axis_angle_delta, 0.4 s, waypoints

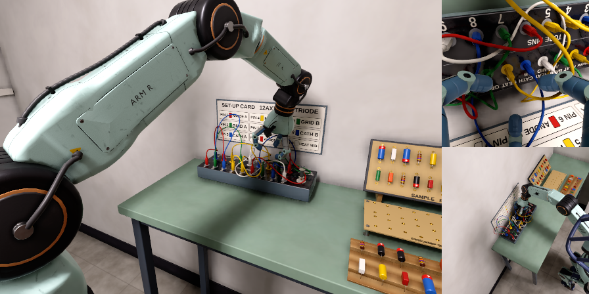R 649 47 125, 14 32 -94, 38 86 35, 59, tips 0 -38 138, 33 19 139, -33 19 139. Base. Camera -65 -344 428, 71 61 -34, 64 -76 -3

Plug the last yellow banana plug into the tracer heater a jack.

position: -6.8 -1.0 6.9; rotation: -0.23 0.18 -0.96 6.0; gripper: 5.9; thumb: 0.0 0.1 0.0; index: 0.0 0.0 0.0; middle: -0.1 0.0 0.0
base: 0.0 0.0 0.0
